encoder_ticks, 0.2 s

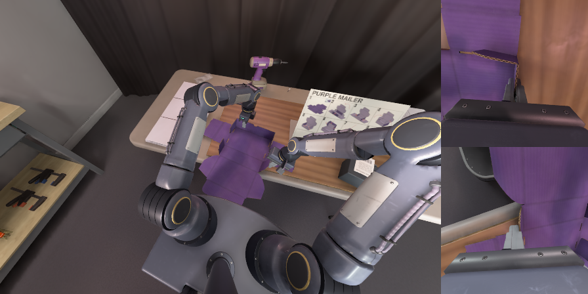R joints -7 47 2 110 -18 24 29, 434 -72 62, 2 25 -97, 7 96 25, 0. L joints 1 72 16 51 -39 67 -71, 635 126 54, -4 0 -100, 100 -7 -4, 2. Torso joints 502. Base. Camera 37 27 761, 48 21 -85, 39 -92 0
1967,2586,2073,3295,1842,2317,2382,0,2059,2869,2232,2629,1610,2812,1245,2,502,0,0,2048

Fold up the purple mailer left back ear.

1924,2598,2071,3278,1853,2326,2412,0,2059,2871,2230,2631,1609,2808,1251,0,502,0,0,2048
